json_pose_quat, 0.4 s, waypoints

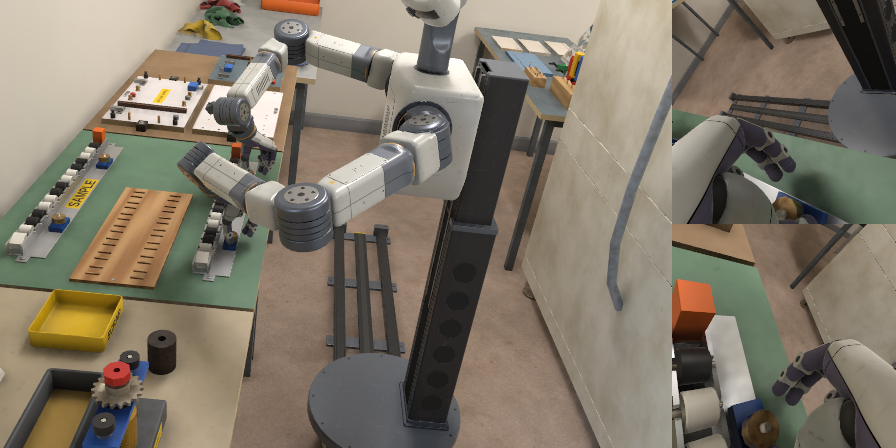R 443 -170 26, 0 0 -100, -67 -75 0, 41, tips 9 19 124, 24 75 126, 6 74 126, -10 40 66, -21 39 60. L 441 170 25, 0 0 -100, 66 75 0, 40, tips 20 -19 125, 23 -74 125, 6 -74 125, -10 -40 66, -21 -39 60. Base. Camera 302 1511 813, -5 -88 -48, -99 -1 12
{"right": {"position": [0.443, -0.170, 0.026], "rotation": [0.001, 0.934, -0.357, 0.000], "gripper": 0.041, "thumb": [0.009, 0.019, 0.124], "index": [0.024, 0.075, 0.126], "middle": [0.006, 0.074, 0.126], "ring": [-0.010, 0.040, 0.066], "little": [-0.021, 0.039, 0.060]}, "left": {"position": [0.441, 0.170, 0.025], "rotation": [0.001, 0.352, 0.936, 0.001], "gripper": 0.040, "thumb": [0.020, -0.019, 0.125], "index": [0.023, -0.074, 0.125], "middle": [0.006, -0.074, 0.125], "ring": [-0.010, -0.040, 0.066], "little": [-0.021, -0.039, 0.060]}, "base": [0.000, 0.000, 0.000]}

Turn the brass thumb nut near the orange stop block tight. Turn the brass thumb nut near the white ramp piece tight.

{"right": {"position": [0.456, -0.190, 0.025], "rotation": [0.000, 0.934, -0.358, 0.000], "gripper": 0.032, "thumb": [0.016, 0.017, 0.125], "index": [0.024, 0.074, 0.125], "middle": [0.006, 0.074, 0.125]}, "left": {"position": [0.455, 0.151, 0.025], "rotation": [0.002, 0.352, 0.936, 0.001], "gripper": 0.030, "thumb": [0.014, -0.019, 0.124], "ring": [-0.010, -0.041, 0.066]}}
